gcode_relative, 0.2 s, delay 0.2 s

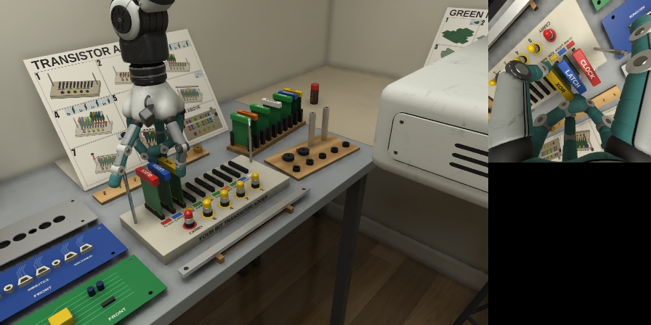R 572 205 109, -5 4 -100, 100 2 -5, 38, tips 0 -57 147, 111 -36 130, 6 10 142, -6 10 143, 16 5 117. Base. Camera 29 490 441, 64 -58 -50, -69 -72 -4

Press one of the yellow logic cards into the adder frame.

G91 G1 X0.2 Y-0.1 Z6.5 A0.0 B0.0 C0.0 S22.6
